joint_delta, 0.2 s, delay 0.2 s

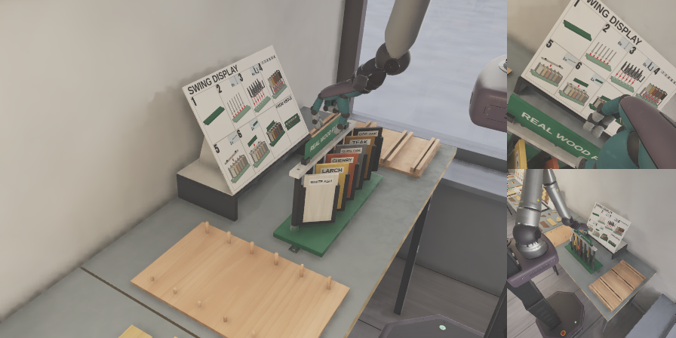R joints -39 47 -19 128 10 -31 21, 460 126 240, 7 3 -100, 100 -1 7, 34, tips 15 23 125, 24 71 126, 6 71 125, -10 40 66, -21 40 59. Torso joints 956. Base. Camera 31 1121 773, 47 -71 -53, -83 -56 1

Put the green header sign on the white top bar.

R394365426536567620440507t500496500i500503500m500503500r500500500l500500499 B500500500
